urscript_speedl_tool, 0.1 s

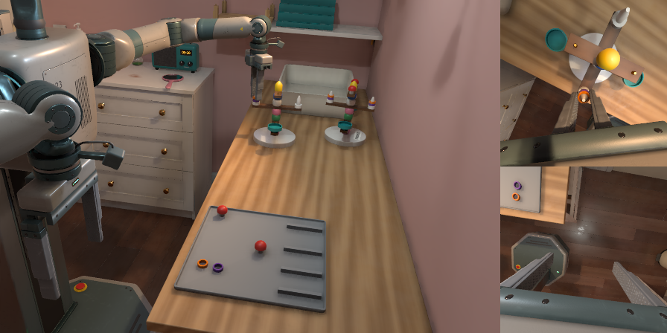R -263 471 533, 0 100 0, -16 0 -99, 128. L 50 519 1562, 1 100 0, 47 0 -88, 25. Base. Camera 698, 2 47 88, 100 -5 0

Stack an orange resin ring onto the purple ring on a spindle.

speedl(in_tool([0.000, 0.000, 0.000, 0.00, 0.00, 0.00]), a=5) # right
rq_move(0) # right
speedl(in_tool([-0.001, 0.005, 0.002, 0.00, 0.00, 0.00]), a=5) # left
rq_move(178) # left
set_base([0.000, 0.000, 0.00])
